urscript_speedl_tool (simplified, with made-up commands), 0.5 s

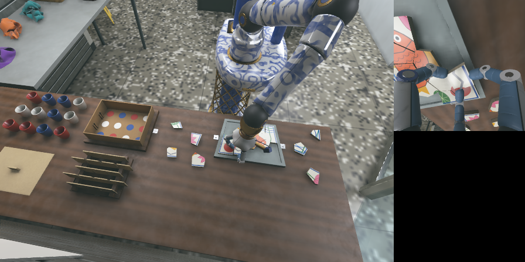R 171 722 352, -2 100 2, -89 -1 -45, 42, tips 0 -31 133, 23 14 132, -24 15 132. Base. Camera 753, 0 85 53, 100 0 0

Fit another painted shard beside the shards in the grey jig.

speedl(in_tool([-0.005, -0.001, 0.008, 0.00, 0.00, 0.00]), a=5)
rq_move(206)
set_thumb([0.000, 0.000, 0.000])
set_index([0.002, 0.001, 0.002])
set_middle([-0.002, -0.003, 0.002])
set_base([0.000, 0.000, 0.000])
